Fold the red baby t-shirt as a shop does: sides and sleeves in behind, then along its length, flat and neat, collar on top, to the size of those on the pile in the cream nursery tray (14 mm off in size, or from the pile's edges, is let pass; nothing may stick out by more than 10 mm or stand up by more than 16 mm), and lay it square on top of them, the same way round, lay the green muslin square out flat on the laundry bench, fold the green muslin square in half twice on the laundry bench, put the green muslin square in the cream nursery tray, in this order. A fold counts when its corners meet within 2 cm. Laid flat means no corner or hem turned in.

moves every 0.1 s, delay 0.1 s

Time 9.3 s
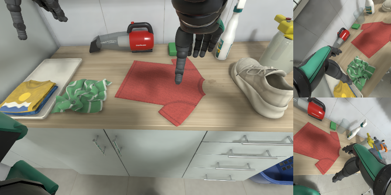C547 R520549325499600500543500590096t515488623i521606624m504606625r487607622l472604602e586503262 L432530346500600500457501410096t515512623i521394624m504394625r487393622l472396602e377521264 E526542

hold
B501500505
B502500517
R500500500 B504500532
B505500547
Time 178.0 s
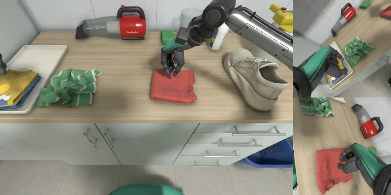C552 R521583345508599485430516569012t515533624i521561625m504561625r487561622l472563610e600552285 L408558313500600500486500401017t515476624i515431625m507457574r490460566l479461560e375518210 E500546

R488501501498486503500
R488502501499485503500t500497500i500503500m500503500r500503500l500503500
R489501501499485503500
R489501501498485503500t500497500i500503500m500503500r500503500l500503500
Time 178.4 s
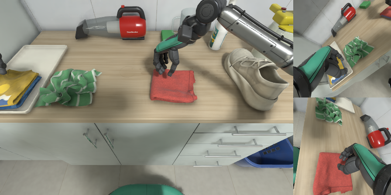C552 R516583345507599485417514554017t515531624i521563625m504563625r487564622l472566610e595554288 L408558313500600500486500401017t515476624i515431625m507457574r490460566l479461560e375518210 E500546

R490502501498484503500
R491502501498484503500t500497500i500503500m500503500r500503500l500503500
R492502501498484503500
R493502500498485503500t500497500m500502500r500502500l500502500
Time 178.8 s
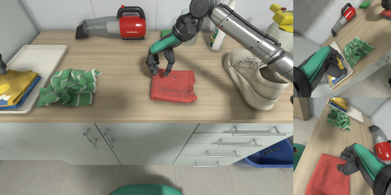C552 R511584346506598483405511529024t515527624i521567625m504567625r487567622l472569610e590555291 L408558313500600500486500401017t515476624i515431625m507457574r490460566l479461560e375518210 E500546

R494503500498488502500
R495503501499491502500
R496504501
R496506500500499500500
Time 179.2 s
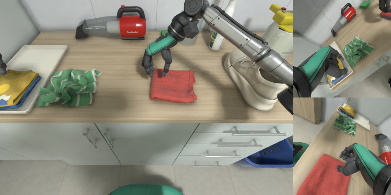C552 R508586346506598482401508513028t515525624i521568625m504568625r487569622l472571610e584555294 L408558313500600500486500401017t515476624i515431625m507457574r490460566l479461560e375518210 E500546

R497508500
R497508501
R498508501
R498508500
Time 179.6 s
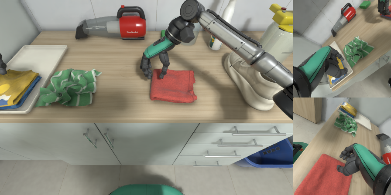C552 R507589346506598482401508512028t515525624i521568625m504568625r487569622l472571610e583557294 L408558313500600500486500401017t515476624i515431625m507457574r490460566l479461560e375518210 E500546

R499507499
R499506499
R500503500
R500501500
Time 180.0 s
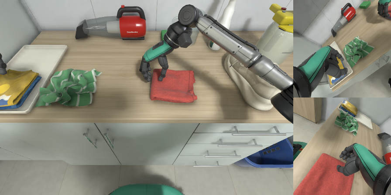C552 R506592346506598482401508513028t515525624i521568625m504568625r487569622l472571610e583558294 L408558313500600500486500401017t515476624i515431625m507457574r490460566l479461560e375518210 E500546

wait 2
R500501500
R500503500
R500504500
R500505500
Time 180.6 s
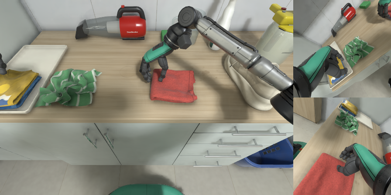C552 R506593346506598482401508513028t515525624i521568625m504568625r487569622l472571610e582558294 L408558313500600500486500401017t515476624i515431625m507457574r490460566l479461560e375518210 E500546

R500506500
R500506499
R500505499e502499500
R500505500
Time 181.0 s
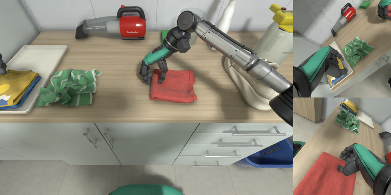C552 R506596346506598482401508513028t515525624i521568625m504568625r487569622l472571610e582559293 L408558313500600500486500401017t515476624i515431625m507457574r490460566l479461560e375518210 E500546

R501504501
R500504500
Ri500501500r500498500l500499500
Rt501505500i500498500m500499500r500495500l500495500
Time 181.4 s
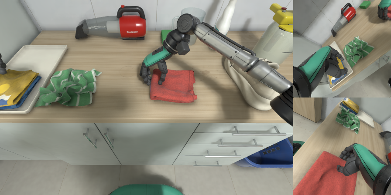C552 R506597346506598482401508513028t515525624i521568625m504568625r487569622l472571610e583559293 L408557313500600500486500401017t515476624i515431625m507457574r490460566l479461560e375518210 E500546

Rt501509498i500496499m500498499
Rt501513497i500494499m500497499
Rt501508498m500497499r500497500l500498500
Rt500501500i500499500m500499500
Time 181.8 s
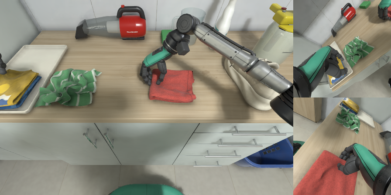C552 R506597346506598482401508513015t516534622i521563624m504566624r487564622l472566610e583559293 L408557313500600500486500401017t515476624i515431625m507457574r490460566l479461560e375518210 E500546

Rt500497502m500499501r500498500l500498500
Rt499496502i500502501r500498500l500498500
hold
Ri500500501m500499500r500498500l500498500
Rm500499500r500498500l500498500
Rt500498500
Rm500499500l501498500
R501500500500500499500r500501500l500501500
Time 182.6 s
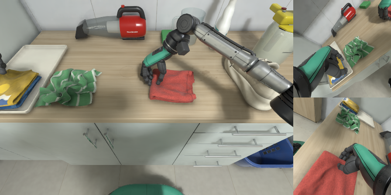C552 R506597346506598482401508513016t515532624i521564625m504564625r487560622l472562610e583559293 L408557313500600500486500401017t515476624i515431625m507457574r490460566l479461560e375518210 E500546

R500501500499500497500t500497501i500501500m500501500r500504500l500504500
R500501500499500495500t500495501i500503500m500503500r500508500l500508500
R500501500500500495500t500497501i500502500m500502500r500506500l500506500
R500500500500500495500t499497501
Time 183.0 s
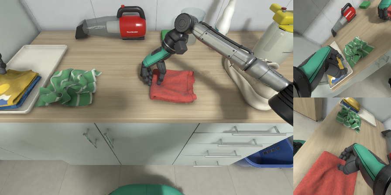C552 R506598346510598481402513513019t515530624i521564625m504565625r487563622l472565610e581558294 L408557313500600500486500401017t515476624i515431625m507457574r490460566l479461560e375518210 E500546

R500500500499500494500t499500500i500498500m500499500r500499500l500499500
R501501500499500494500t500506499i500497499r500494500l500494500
R502501500499500495500t501512497i500494499m500498500
R502501500499500495500t501517495i500492498m500497499
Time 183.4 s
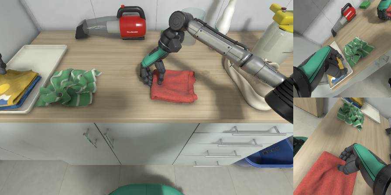C552 R507598346518596480403521512020t515530624i521564625m504565625r487564622l472566610e579557296 L408557313500600500486500401017t515476624i515431625m507457574r490460566l479461560e375518210 E500546

R502501499499500495500t501516495i500492498m500496499
R501500499500500494500t501512496i500494498m500496499r500498500l501498500
R501500500500500494500t501510496i500493498m500496499r500498500
R501500500499500494500t501510496r500498500l500498500
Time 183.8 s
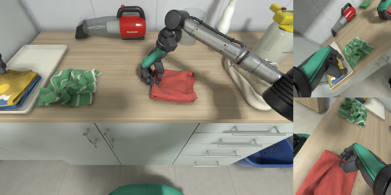C552 R508598346526594480405529512002t516543621i521559624m504561624r487560622l472562610e577555297 L408557313500600500486500401017t515476624i515431625m507457574r490460566l479461560e375518210 E500546

R501500500499500495500t501509497r500498500l500498500
R500500500499500496500t501503499i499496499m500499500
R500500500500500496500t500500501i499498499r500498500
Rt500501500i499497499l500499500
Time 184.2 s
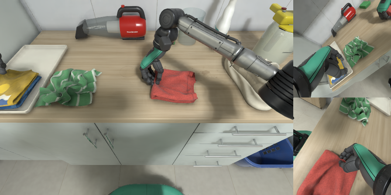C552 R508598346533592478407536512001t516543621i521559624m504560624r487558622l472559610e574553298 L408557313500600500486500401017t515476624i515431625m507457574r490460566l479461560e375518210 E500546

Rm500499500
Rt501503499i500497499m500499500l500499500
hold
hold
Rt501504499i500496499m500499500r500499500
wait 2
Rt501505498i500495499m500498500l500499500
hold
Rt501506498r500499500
Ri500494498m500498499l500499500
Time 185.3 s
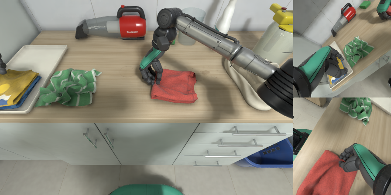C552 R508598346535591479408538512001t515542622i521557625m504558624r487555622l472557610e574553299 L408557313500600500486500401017t515476624i515431625m507457574r490460566l479461560e375518210 E500546

Rt501507497
Rm500498499r500499500
Rt501505499i499496499
hold
hold
Rt501506498i500495498m500498500r500499500l500499500
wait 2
R500498500
R500496500r500499499
R500494500
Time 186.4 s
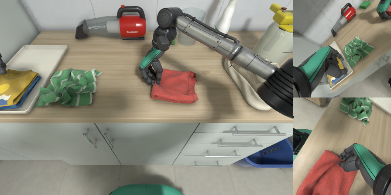C552 R508597346535591478408538512001t515542623i521558625m504558625r487554622l472556610e574553299 L408557313500600500486500401017t515476624i515431625m507457574r490460566l479461560e375518210 E500546

R500492499
R501490499
R501489500500500501500
R501487500500500502500m500498499
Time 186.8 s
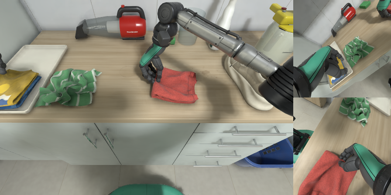C552 R509594346535591478408538512001t516542623i521558625m504558625r487553621l472556610e574552299 L408557313500600500486500401017t515476624i515431625m507457574r490460566l479461560e375518210 E500546

R502485500500500502500
R504484499500500502500
R505484499500500503500
R506484499500500503500
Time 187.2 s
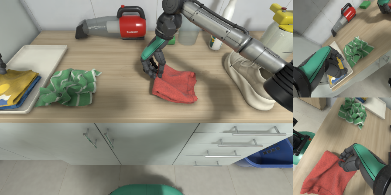C552 R510587346532592479407535512001t516542623i521558625m504558625r487553621l472556610e576550299 L408557313500600500486500401017t515476624i515431625m507457574r490460566l479461560e375518210 E500546

R506484499500500502500
R505485499500500502500
R504488500e506493499
R503493500
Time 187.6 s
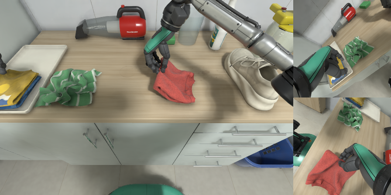C552 R512581345528594479406531512001t516542623i521558625m504558625r487553621l472556610e578549298 L408557313500600500486500401017t515476624i515431625m507457574r490460566l479461560e375518210 E500546

hold
hold
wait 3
R503494499500500502500
R506488499501500503500
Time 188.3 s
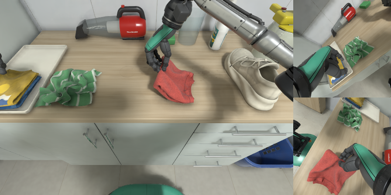C552 R512580345528594479406531512001t516542623i521558625m504558625r487553621l472556610e579547298 L408558313500600500486500401017t515476624i515431625m507457574r490460566l479461560e375518210 E500546

R508484499501500503500
R509482498500500504500
R510479498500500505500
R510478498500500505500
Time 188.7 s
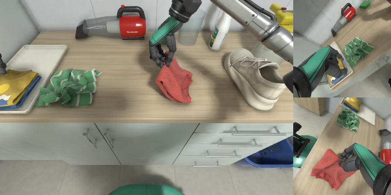C552 R515573345523595480404526512001t516542623i521558625m504558625r487553621l472556610e583546297 L408558313500600500486500401017t515476624i515431625m507457574r490460566l479461560e375518210 E500546

R510477499500500505500
R509476499501500505500
R509475499501502505500
R508475498501503505500
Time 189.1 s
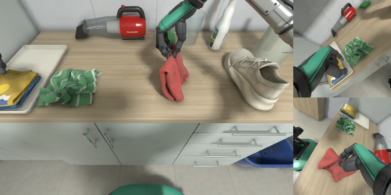C552 R519564344516597481402518512001t516542623i521558625m504558625r487553621l472556610e587544296 L408558313500600500486500401017t515476624i515431625m507457574r490460566l479461560e375518210 E500546

R508476499501504505500
R507477499500504506500
R507477499500505506500
R506478499501504505500
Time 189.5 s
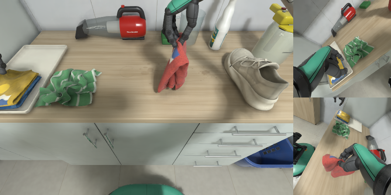C552 R522553344507598481402510518001t516542623i521558625m504558625r487553621l472556610e591542294 L408558313500600500486500401017t515476624i515431625m507457574r490460566l479461560e375518210 E500546

R505480499501504504500e507492497
R504482500501504504500
R503484499501503504500
R503488499500502503500
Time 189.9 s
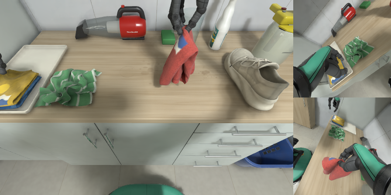C552 R524544344498599483403503524001t516542623i521558625m504558625r487553621l472556610e594539293 L408558313500600500486500401017t515476624i515431625m507457574r490460566l479461560e375518210 E500546

R502493500
hold
hold
hold
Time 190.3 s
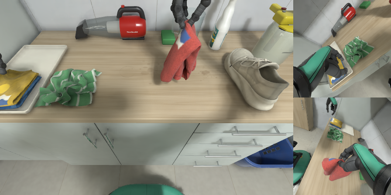C552 R525541344495598483403500526001t515542623i521558625m504558625r487553621l472556610e594539293 L408558313500600500486500401017t515476624i515431625m507457574r490460566l479461560e375518210 E500546

hold
hold
hold
hold
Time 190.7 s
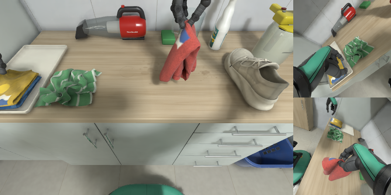C552 R525541344496598483403500526001t515542623i521558625m504558625r487553621l472556610e594539293 L408558313500600500486500401017t515476624i515431625m507457574r490460566l479461560e375518210 E500546

hold
hold
hold
hold
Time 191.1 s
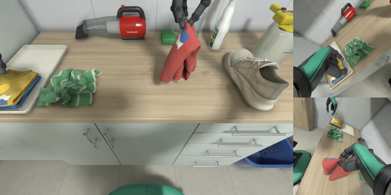C552 R525541344496598483403500526001t515542623i521558625m504558625r487553621l472556610e594539293 L408558313500600500486500401017t515476624i515431625m507457574r490460566l479461560e375518210 E500546

hold
R497499502501502501500
R495499505501505501500
R493500507501506501500
R492500508501506501500
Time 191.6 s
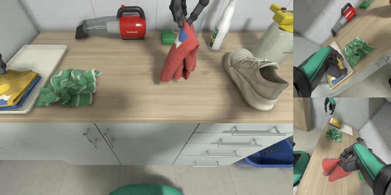C552 R524541345494598484404499529001t515542623i521558625m504558625r487553621l472556610e594539293 L408558313500600500486500401017t515476624i515431625m507457574r490460566l479461560e375518210 E500546

R492500509501507501500
R491499510501508502500
R490500510501508502500
R490501511502509501500
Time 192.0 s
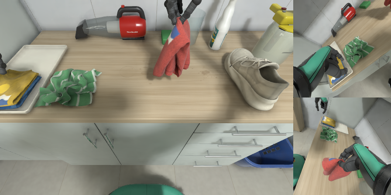C552 R520541349491598486408497539001t515542623i521558625m504558625r487553621l472556610e592539294 L408558313500600500486500401017t515476624i515431625m507457574r490460566l479461560e375518210 E500546

R490500512502509502500
R489500512502509502500
R489500513502510502500
R488500513502511502500
